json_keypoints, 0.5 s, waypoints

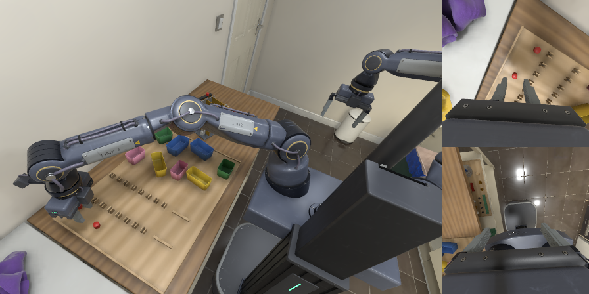R 303 52 284, 0 0 -100, 0 -100 0, 110. L -379 647 99, 0 0 -100, 92 39 0, 34. Base. Camera -503 248 695, 68 21 -70, 43 -89 15
{"right": {"points": [303.2, 52.5, 403.8, 303.2, 117.2, 283.7, 303.2, -12.8, 284.0]}, "left": {"points": [-379.3, 646.8, 219.1, -354.1, 657.6, 99.2, -403.9, 636.6, 99.0]}, "base": [0.0, 0.0, 0.000]}

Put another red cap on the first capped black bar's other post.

{"right": {"points": [303.2, 52.3, 403.9, 303.2, 117.2, 283.8, 303.1, -12.8, 283.9]}, "left": {"points": [-374.3, 634.0, 144.4, -348.9, 644.9, 24.5, -399.2, 623.7, 24.3]}}
